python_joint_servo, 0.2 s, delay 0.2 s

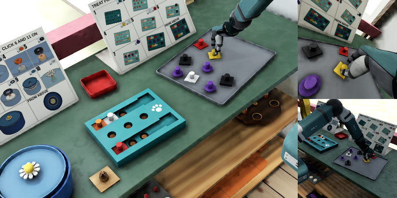R joints 11 52 93 -3 17, 700 -99 857, 7 16 -98, 91 -41 0, 7, tips 15 32 124, 15 64 125, 6 44 68. Torso joints 663. Camera -222 764 1785, 63 -36 -68, -57 -82 -9
arm.servo_j([0.191, 0.905, 1.622, -0.049, 0.288])
arm.gripper.move(0.007)
arm.move_thumb(0.015, 0.032, 0.124)
arm.move_index(0.015, 0.064, 0.125)
arm.move_middle(0.006, 0.044, 0.068)
torso.move(0.663)

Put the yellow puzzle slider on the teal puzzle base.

arm.servo_j([0.201, 0.901, 1.683, -0.162, 0.527])
arm.gripper.move(0.000)
arm.move_thumb(0.016, 0.036, 0.123)
arm.move_index(0.015, 0.060, 0.124)
arm.move_middle(0.006, 0.044, 0.069)
